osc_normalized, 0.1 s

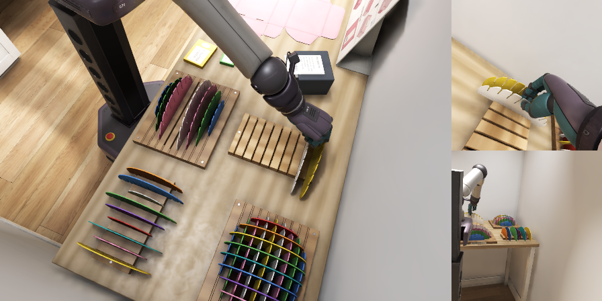R 766 -25 101, 13 4 -99, 97 22 14, 0, tips 15 41 123, 23 53 125, 6 53 125, -10 40 62, -21 40 55. Base. Camera 778 -460 754, -23 38 -90, 82 57 3

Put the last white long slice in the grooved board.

[-0.002, -0.004, 0.101, 0.000, 0.000, 0.000, 1.00, 0.000, 0.000, 0.000, 0.000, 0.000, 0.000, 0.000, 0.000, 0.000, 0.000, 0.000, 0.000, 0.000, 0.000, 0.000, 0.000, 0.000, 0.000]
